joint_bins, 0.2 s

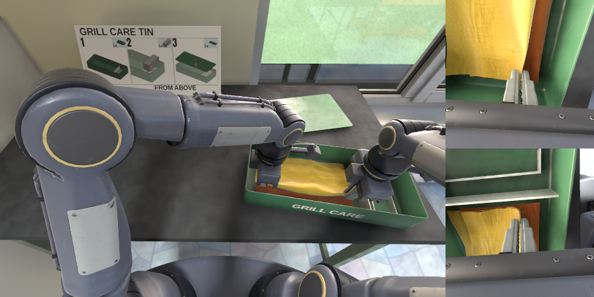R joints 21 -7 6 122 -22 60 -85, 301 -332 867, 2 -1 -100, -98 17 -3, 2. L joints -46 39 8 93 -20 64 145, 340 -111 867, 3 -1 -100, -98 17 -3, 3. Torso joints 370. Base. Head 0 52. Camera 47 -1 1377, 62 0 -78, 0 -100 0

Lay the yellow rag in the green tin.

129 127 127 133 127 126 128 43 128 128 128 132 130 125 129 43 128 128 128 128 128 128
